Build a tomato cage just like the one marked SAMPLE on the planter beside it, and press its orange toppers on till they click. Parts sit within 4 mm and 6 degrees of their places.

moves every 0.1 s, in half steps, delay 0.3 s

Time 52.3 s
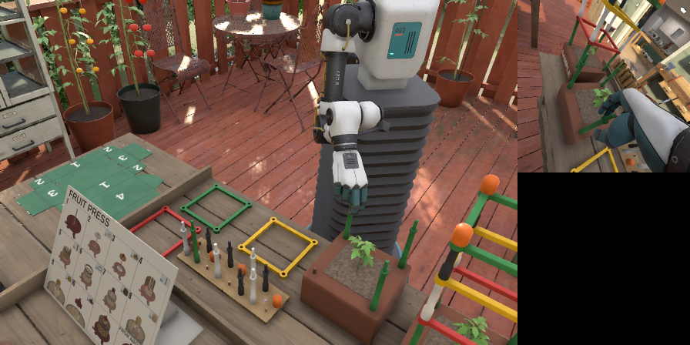C536 R560659435503600495508495400028t515525625i523568626m506569626r490541561l479539556e560657525

R502464502r500500502l501500502
R502444500
R502432500r500499501l500500502
R498428500r500499501
R488424501500502500500l500500501
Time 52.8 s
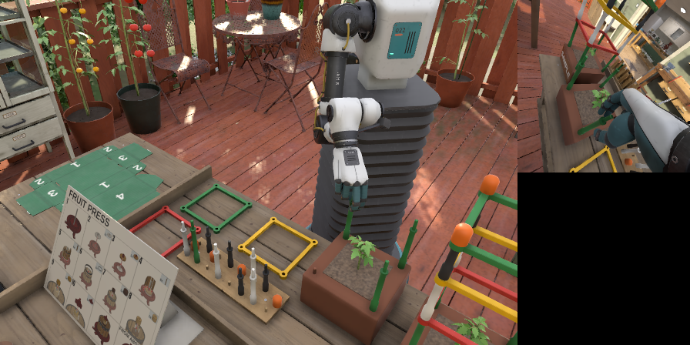C536 R560652435503600495508495400027t515526625i523568626m506568626r490541565l479539558e560656522

R462442503502510500500
R426472502502518500500
R396502502502524502500
R382518503502524500500
R382524503500526500500
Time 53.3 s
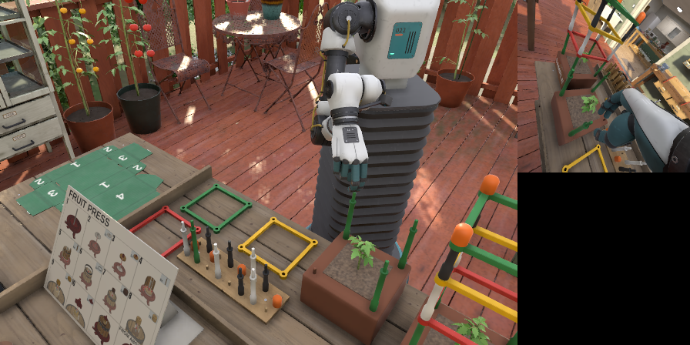C536 R550640434503600496500496400027t515526625i523568626m506568626r490541566l479539559e550651514

R384526503500526500500
R384526501500526502500
R384526501502526502500
R384526501502526500500
R382526499502526500500
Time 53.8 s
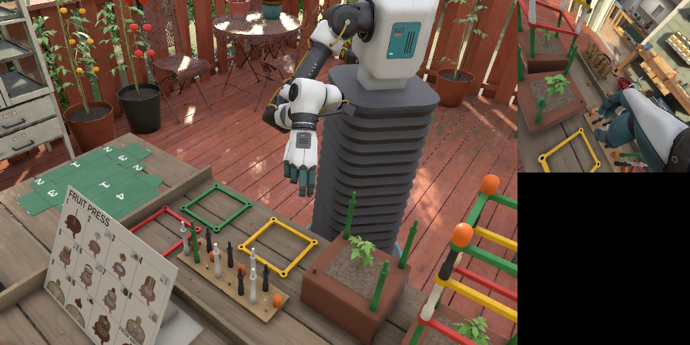C536 R521647435501600497479497402027t515526625i523568626m506568626r490541566l479539559e514639528

R382526499500526502500
R382526499500528502500
R382526501500528502500
R382526501502526500500
R382528501502526502500
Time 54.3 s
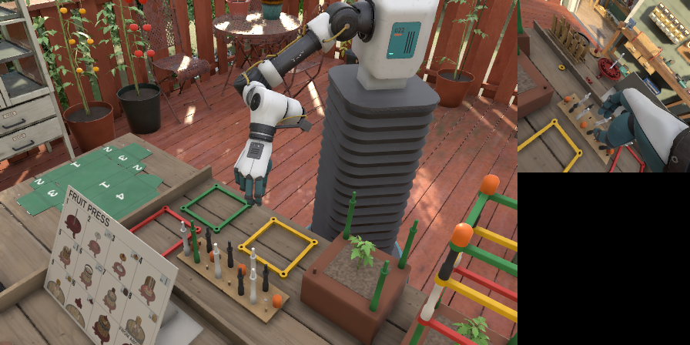C536 R495653435501600498460499408027t515526625i523568626m506568626r490541566l479539559e496621538

R384526501502526502500
R392532501500524502500
R404542500500522502500
R432552501500516502500
R464560501
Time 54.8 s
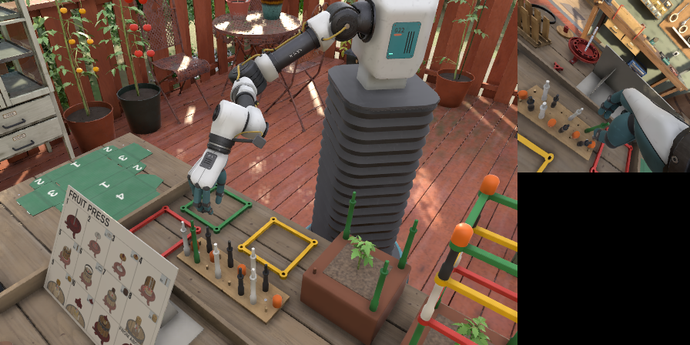C536 R464662435501600499440500420027t515526625i523568626m506568626r490541566l479539559e495619535

R490562501500502502500
R502562502
R504556502
R504548502
R502534500
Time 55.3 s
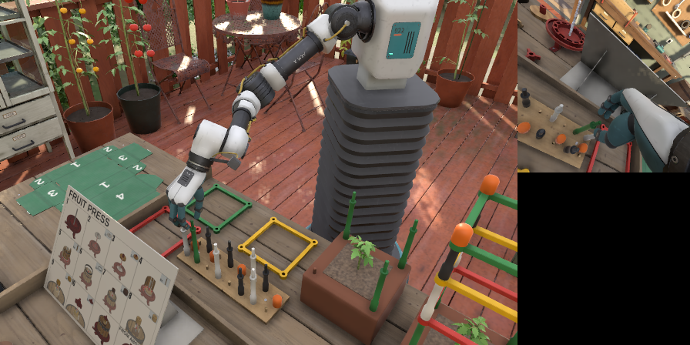C536 R456676435500600500436500423027t515526625i523568626m506568626r490541566l479539559e501627530

R502516500
R502502500
hold
hold
hold
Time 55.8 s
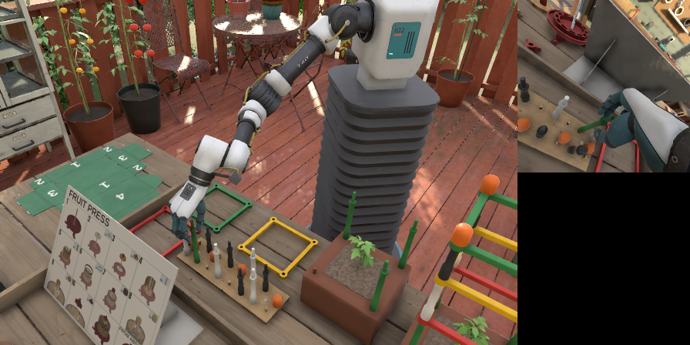C536 R456683435500600500436500423027t515526625i523568626m506568626r490541566l479539559e505630528

Rt500506500i500494500m500494500
hold
Rt500506500i500494500m500494500
Rt500505500i500494500m500494500
Rt500505500i500494500m500494500
Rt500505500i500494500m500494500
Rt500501499i500497499m500494499
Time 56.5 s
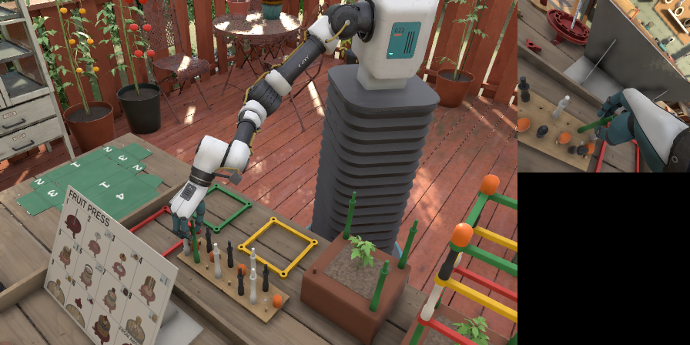C536 R456683435500600500436500423013t515533625i523561626m506561626r490541566l479539559e505630528

Rt500503499i500497499m500498499
Rt501508497i499496498m500498498
Rt501513496i499495498m500497498r500500497l501500498
R502486502t501511497
R502470502r500500497l501501497
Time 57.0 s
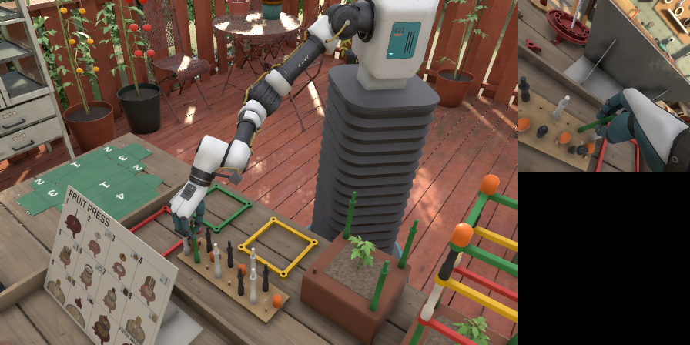C536 R456683435500600500436500423007t515534625i524557626m506556625r490541566l479539559e505630528

R502454502r500500497
R504444502l501500498
R510438499t501510497m500496498r500500497l500500498
R518432497i499494498l500500498
R533428489500498500500r500501497l500500498
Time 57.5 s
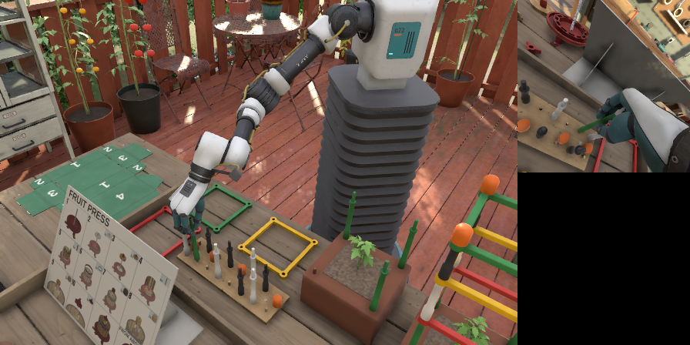C536 R456678435500600500436500423006t515536624i524557625m506556625r490541561l479540556e502628530

R549426482500496500500l500501498
R570426472500494500500
R588432467500492500500r499501498l500501498
R599436462500490500500
R603440462500490500500
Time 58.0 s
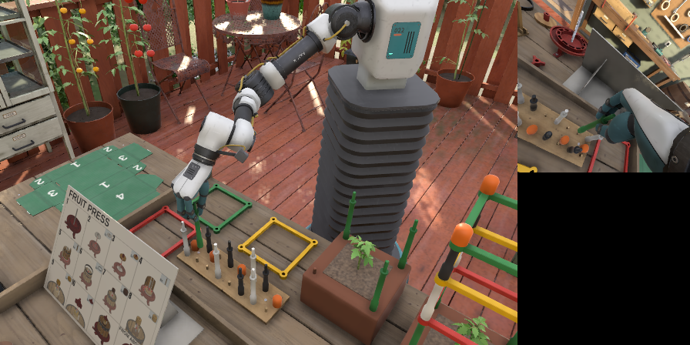C536 R465660431500600499437499422006t515536624i524557625m507556625r490541558l479540553e500624529

R603442462500490500500
R607450459500490500500
R611458459498490500500
R613468457498488500500
R613478457500488500500
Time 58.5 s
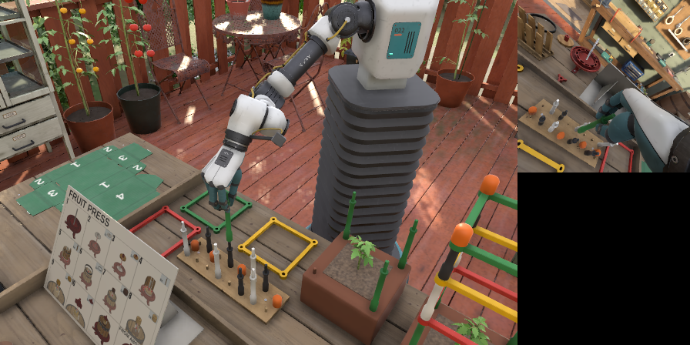C536 R486648423500600499443499418006t515536624i524557625m507556625r490542556l478541551e512631516

R613486457500488500500
R615494459500490500500
R615498459498490500500
R607510461498490500500
R590526469498492500500
